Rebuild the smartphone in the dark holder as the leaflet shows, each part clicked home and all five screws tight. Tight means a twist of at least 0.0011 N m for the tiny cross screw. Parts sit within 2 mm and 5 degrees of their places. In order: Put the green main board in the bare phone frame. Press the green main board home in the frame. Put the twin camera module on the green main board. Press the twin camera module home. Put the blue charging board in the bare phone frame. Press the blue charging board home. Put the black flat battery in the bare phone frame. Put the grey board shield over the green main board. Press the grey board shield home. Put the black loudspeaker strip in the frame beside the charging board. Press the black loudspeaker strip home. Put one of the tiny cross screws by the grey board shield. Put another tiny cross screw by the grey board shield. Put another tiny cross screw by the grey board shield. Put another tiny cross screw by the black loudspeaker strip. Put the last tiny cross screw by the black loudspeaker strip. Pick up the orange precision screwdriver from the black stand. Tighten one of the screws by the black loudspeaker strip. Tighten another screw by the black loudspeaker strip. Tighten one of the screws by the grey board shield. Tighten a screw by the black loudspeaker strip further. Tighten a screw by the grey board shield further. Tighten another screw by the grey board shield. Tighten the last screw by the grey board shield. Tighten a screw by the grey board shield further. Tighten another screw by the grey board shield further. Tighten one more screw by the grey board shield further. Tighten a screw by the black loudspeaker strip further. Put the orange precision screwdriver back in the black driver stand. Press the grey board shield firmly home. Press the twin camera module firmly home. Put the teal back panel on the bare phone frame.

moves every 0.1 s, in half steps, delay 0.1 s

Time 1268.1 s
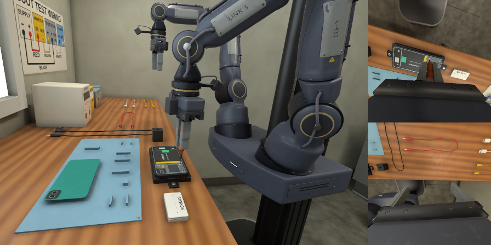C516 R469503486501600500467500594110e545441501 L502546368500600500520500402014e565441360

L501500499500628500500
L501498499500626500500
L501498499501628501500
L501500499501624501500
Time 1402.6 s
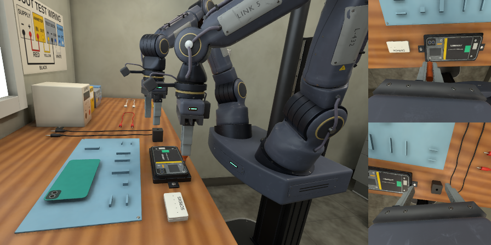C516 R476542411500600501454499589080e514446468 L504545359500600500491500600014e569444345

hold
L501494501
L500486500500496500500
L497482503501472501500
R503498503 L493482504501446501500
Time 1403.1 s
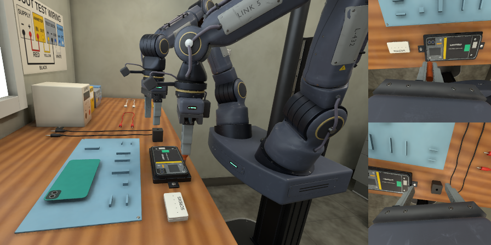C516 R476542411500600501454499589080e514446468 L504544359500600500489500599014e570444346

R500494511 L493488504500420500500
R499490524 L492492503499404499500
R495482543 L493496504500398500500
R493474560 L493496504500396500500
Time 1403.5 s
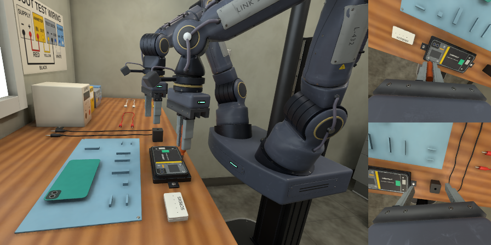C516 R476541414500600501454499589080e516445472 L502542360500600500436500577013e569443348

R490468574 L493496504500398500500
R490464585 L493496504500396500500
R490462591 L492498506500396500500e488494521
R489462592 L493498504499396499500
